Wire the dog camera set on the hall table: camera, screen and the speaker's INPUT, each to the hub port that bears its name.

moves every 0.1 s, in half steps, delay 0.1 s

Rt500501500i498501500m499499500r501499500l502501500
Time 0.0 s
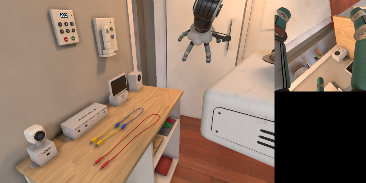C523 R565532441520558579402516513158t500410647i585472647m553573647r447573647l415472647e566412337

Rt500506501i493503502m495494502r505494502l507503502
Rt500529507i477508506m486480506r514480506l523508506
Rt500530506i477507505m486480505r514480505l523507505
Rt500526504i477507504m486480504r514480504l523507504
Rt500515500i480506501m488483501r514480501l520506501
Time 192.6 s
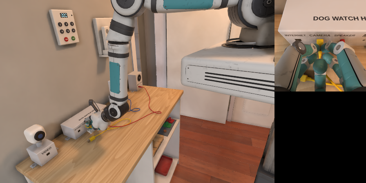C523 R424621422429559539570566528020t500485646i514495647m506516649r513483594l482498648e493485392

Rm505501499l498496499
Rm503499499l500497499
hold
hold
hold
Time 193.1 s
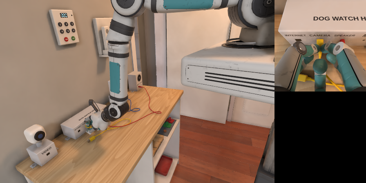C523 R424621422429559539570566528022t500486647i513496646m512518647r513483594l479493647e493485392

R510478494
R518460492503498497500
R518464492509490480500
R514480495515480465500
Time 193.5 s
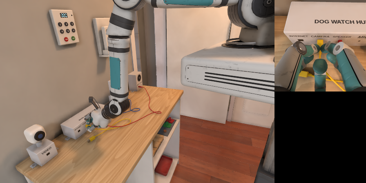C523 R427615421432562539573560533022t500486647i513496646m513518647r513483594l479493647e494477391

R509486498517472457500
R510488501516468452500
R511486499511464455500
R511486499506462458500
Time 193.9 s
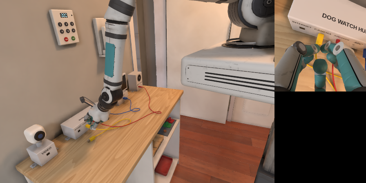C523 R429614420447579532577529557022t500486647i513496646m513518647r513483594l479493647e497468392

R511490499503462464500
R511492499497462470500
R510494501494462474500
R512496501492460475500
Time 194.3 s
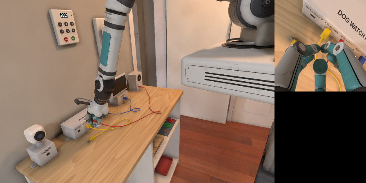C523 R431612419459589520565513575022t500486647i513496646m513518647r513483594l479493647e499465394

R512498501489458479500
R513500499486456482500
R513502499483454485500
R512504501482454489500
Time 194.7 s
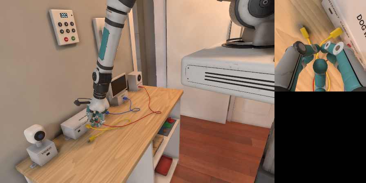C523 R433613418470595500539512591022t500486647i513496646m513518647r513483594l479493647e501465400

R514504501481456495500
R512502501479460501500
R508502500483468504500
R508502500487478503500
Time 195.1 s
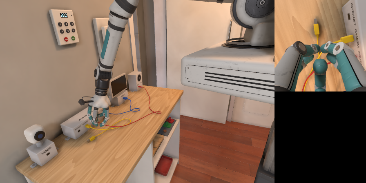C523 R436614418477595477509525596022t500486647i513496646m513518647r513483594l479493647e502469407

hold
hold
R494508484499498506500
R483520469495498513500
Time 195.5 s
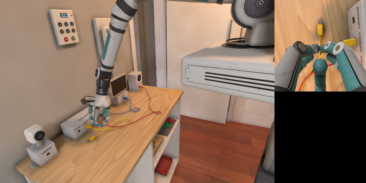C523 R436614418477593472502530596022t500486647i513496646m513518647r513483594l479493647e502472410

R479524462492498516500
R479524462492498516500
R478524464492498516500
R480524466492498515500
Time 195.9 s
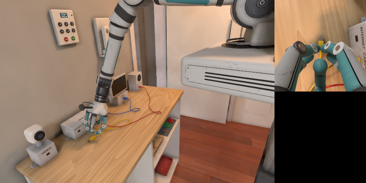C523 R430620409467588466496535594022t500486647i513496646m513518647r513483594l479493647e500477408

R487520476495498511500
R497516489
R500516500499500504500
R501514504
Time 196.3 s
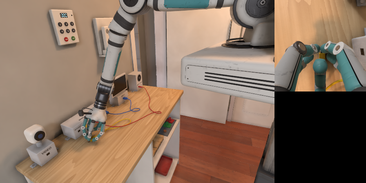C523 R427625405462585463493537593022t500486647i513496646m513518647r513483594l479493647e498483407

R503508503
R504502501
R502498500500500500500
R502498500
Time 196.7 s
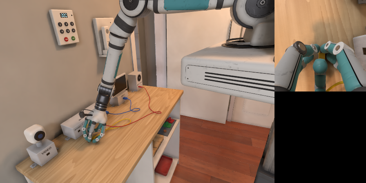C523 R427627405462584463493537592022t500486647i513496646m513518647r513483594l479493647e498485408

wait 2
Rm494492500
Rl509503500
Rm494492500
Rm494491497
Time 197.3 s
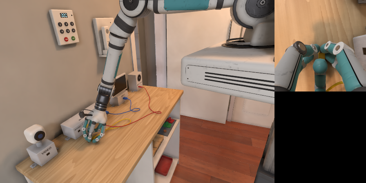C523 R427627405462584463493538592019t500486647i513496646m510514648r513483594l480493647e498485408

Rm496493498l505502499
Rm494490496
Rm491488494
Rm490487492
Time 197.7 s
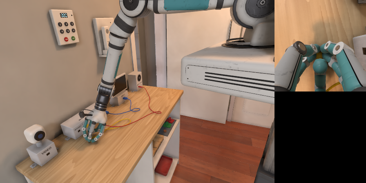C523 R427627405462584463493538592015t500486647i513495647m507508648r513483594l485494648e498485408

Rt500501499m487486488
Rt500502499
Rt500503499m489491491
hold
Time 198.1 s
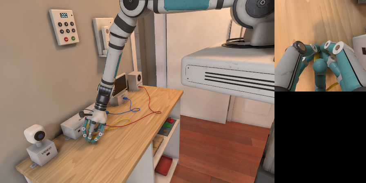C523 R427627405462584463493538592011t500486646i514494647m503503645r513483594l482492649e498485408

R503500497
R501498482497504497500
R497494464493510496500
R494494457495510497500
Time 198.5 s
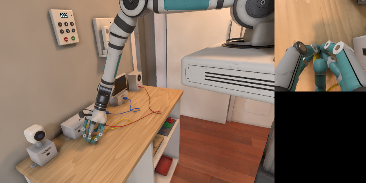C523 R427627404462584462494539592010t500487646i514495647m502504645r513483594l481492650e498485407

R496496460497506497500
R497502462
R496504466498502500500
R499502479
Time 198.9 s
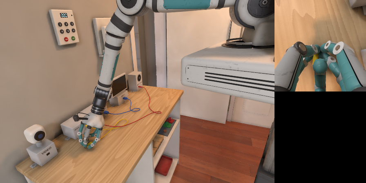C523 R425627395462584462500541591010t500487646i514495647m502504645r513483594l481492650e496484402

R502500492
R503500497
hold
Rt500498501m506508502l492500499
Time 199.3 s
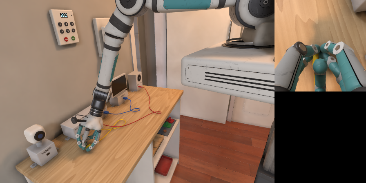C523 R425627392462584461500542591010t500487646i514495647m502504645r513483594l481492650e495484401

Rl489501500
Rt500498500m506508501l489502499
Rm506508501l489502499
Rm506508500l491502498
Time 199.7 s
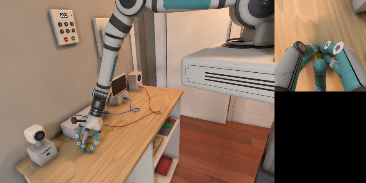C523 R425627392462584461500542591017t500485647i514495647m507511646r513483594l476493647e495485400

Rm504506501l495502498
Rt500501500m502503501l501502499
Rl507501501
Rl511500501
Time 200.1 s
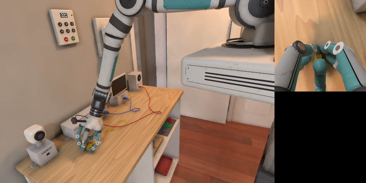C523 R425627392462584461500542591022t500485646i514495647m512517647r513483594l473494645e495485400

Rl511498501
hold
Rl500500501
Rl496501500
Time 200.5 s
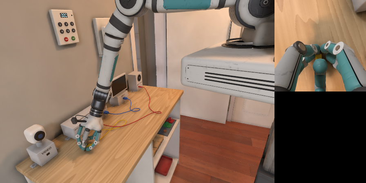C523 R425627392462584461500542591021t500486646i514495647m511517647r513483594l484492647e495485400

R502496500
R501488502
R503480505500498500500l498500500
R506482508501496488500m501500499
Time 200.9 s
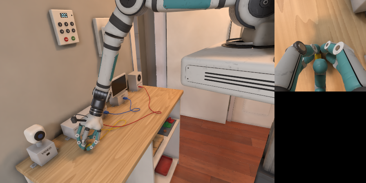C523 R425626392462584461500542591021t500486646i514495647m511517647r513483594l480493646e495484401

R508490510502492476500
R505494514503490470500
R508496517504490466500m501501500
R510496519504490466500
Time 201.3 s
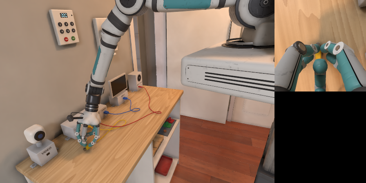C523 R426624395480590461502540591022t500486646i514495647m512517646r513483594l479493647e495484400

R509498513503494480500
R505498505
R504496501500500498500
hold
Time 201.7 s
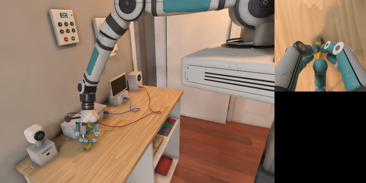C523 R427624397493592462504539592022t500486646i514495647m513518647r513483594l479493647e494488400

hold
R502504500
R504510501
R504510501
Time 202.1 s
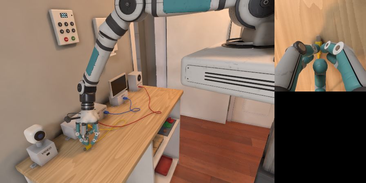C523 R427625397494592462504538592022t500486646i514495647m513518647r513483594l479493647e494489400

R502508499501500504500
R505504495509500515500
R512500493516500525500
R513500491522500528500t500499501
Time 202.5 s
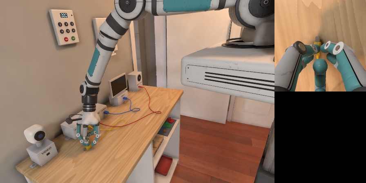C523 R428626397487593466501535594022t500487646i514495647m513518647r513483594l479493647e494487400

R513500491522500528500
R512500493517500523500
R511502499515500516500t500498502
R509502498511500513500t500499501
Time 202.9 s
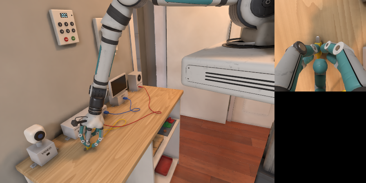C523 R429626396469593478496521598022t500486647i514495647m513518647r513483594l479493647e495478396

R507502498510500511500
R507502498510500511500t500501500
R507502496503500505500t500501499
R507502498495500495500t500502498
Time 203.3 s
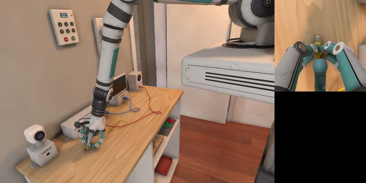C523 R430625395462591484495515599022t500486647i514495647m513518647r513483594l479493647e495476394

R506502500488500489500
R507500498486500488500
R509500496483500487500
R509500496478500488500t500499500i498500500
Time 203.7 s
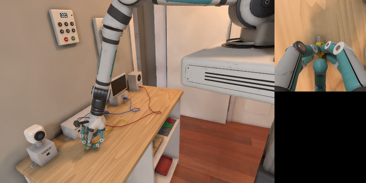C523 R431626394469592476496524597021t500487645i514496647m513518647r513483594l479493647e495477396

R513502499476498496500t500499501
R513506497476498506500t500498502i497500499
R509506498483500510500
R507504498492500506500
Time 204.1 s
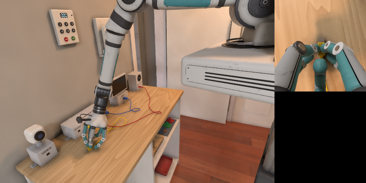C523 R432627394470587460495541591023t500486647i513495647m513518647r513483594l479493647e496482402

R505504497492500506500i498502498
R501506496483500512500t500501499i498503498
R500508498477500517500i498503498
R502508500477500517500i500502500
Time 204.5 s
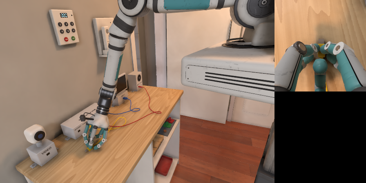C523 R432627393462578450491551586022t500486647i512496645m513518647r513483594l479493647e497487407

R500506498484500513500i501501501
Ri501500502
Ri502498503m501502501
Ri501497503m501504502l498501502
